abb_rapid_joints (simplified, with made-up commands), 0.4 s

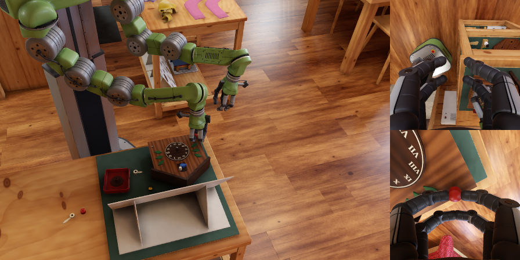R joints -34 40 16 48 138 122 53, 581 133 86, 9 5 -99, -48 88 0, 13, tips 19 -14 130, 18 15 130, -18 5 130, -18 -5 130. L joints 18 18 69 15 129 149 -108, 551 311 143, -14 -21 -97, 85 -52 -1, 27, tips 18 21 147, 18 -22 146, -18 -22 146, -18 22 146. Torso joints 684. Base. Camera 1287 -716 1277, -45 53 -72, 74 68 3
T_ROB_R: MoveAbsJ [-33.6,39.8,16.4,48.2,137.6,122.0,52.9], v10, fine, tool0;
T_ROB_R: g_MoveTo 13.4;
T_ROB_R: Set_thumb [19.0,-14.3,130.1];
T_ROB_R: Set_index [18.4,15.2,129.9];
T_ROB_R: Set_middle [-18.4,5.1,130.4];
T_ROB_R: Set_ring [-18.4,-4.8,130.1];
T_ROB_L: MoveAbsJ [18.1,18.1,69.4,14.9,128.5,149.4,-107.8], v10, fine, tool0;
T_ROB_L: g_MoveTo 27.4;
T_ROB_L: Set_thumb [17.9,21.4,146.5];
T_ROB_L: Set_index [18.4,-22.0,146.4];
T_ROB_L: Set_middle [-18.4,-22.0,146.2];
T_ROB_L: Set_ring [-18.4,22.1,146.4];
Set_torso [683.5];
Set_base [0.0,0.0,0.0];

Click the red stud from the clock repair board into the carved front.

T_ROB_R: MoveAbsJ [-33.6,40.1,15.6,47.9,138.2,120.8,53.7], v20, fine, tool0;
T_ROB_R: g_MoveTo 0.0;
T_ROB_R: Set_thumb [18.7,-1.1,122.1];
T_ROB_R: Set_index [16.4,-7.7,114.2];
T_ROB_R: Set_middle [-18.4,-16.3,114.3];
T_ROB_R: Set_ring [-18.4,15.8,114.0];
T_ROB_L: g_MoveTo 27.1;
T_ROB_L: Set_thumb [18.1,21.2,145.8];
T_ROB_L: Set_index [18.4,-21.3,146.3];
T_ROB_L: Set_middle [-18.4,-21.7,146.0];
T_ROB_L: Set_ring [-18.4,21.3,146.1];
Set_base [0.1,0.0,0.0];
